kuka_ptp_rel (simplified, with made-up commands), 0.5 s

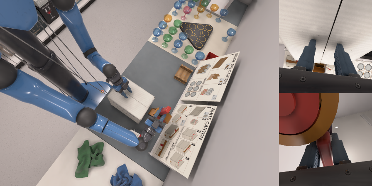R joints 4 49 32 98 -81 -96, 737 -40 368, 24 96 11, -97 23 7, 26. L joints -31 4 122 -9 -93 14, 494 10 252, 54 -14 -83, 24 97 0, 39. Torso joints 758. Base. Camera 609 -248 1105, -5 32 -94, 93 36 7

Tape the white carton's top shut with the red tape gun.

R: PTP_REL {A1 0.06, A2 0.32, A3 -0.82, A4 -0.16, A5 -0.02, A6 -0.02}
R: GRIP(0.0)
L: PTP_REL {A1 0.02, A2 0.05, A3 -0.13, A4 0.02, A5 0.06, A6 0.00}
L: GRIP(40.6)
